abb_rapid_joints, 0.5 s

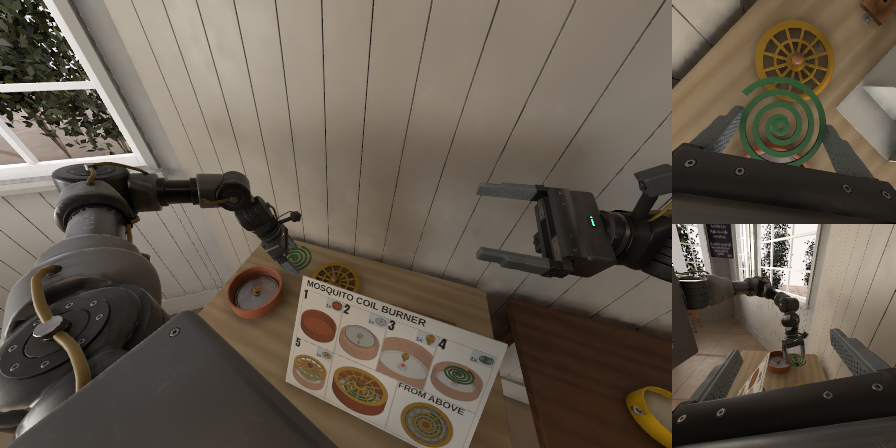R joints 66 27 -38 108 -54 27 -119, 463 9 488, -23 97 -7, 92 24 30, 110. L joints 91 79 -105 116 -54 -2 -101, 448 433 149, 28 -28 -92, -71 -70 0, 98. Torso joints 788. Camera 121 48 695, 64 43 -64, 56 -83 0
T_ROB_R: MoveAbsJ [66.5,26.6,-37.6,108.1,-53.8,27.4,-119.3], vmax, fine, tool0;
T_ROB_R: g_MoveTo 110.0;
T_ROB_L: MoveAbsJ [90.7,79.0,-104.8,115.5,-54.3,-1.8,-101.3], vmax, fine, tool0;
T_ROB_L: g_MoveTo 97.9;
Set_torso [788.2];

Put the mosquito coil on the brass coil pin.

T_ROB_R: MoveAbsJ [66.5,26.6,-37.7,108.1,-53.8,27.4,-119.3], vmax, fine, tool0;
T_ROB_L: MoveAbsJ [83.2,93.6,-108.5,114.4,-46.3,1.0,-118.4], vmax, fine, tool0;
T_ROB_L: g_MoveTo 95.3;
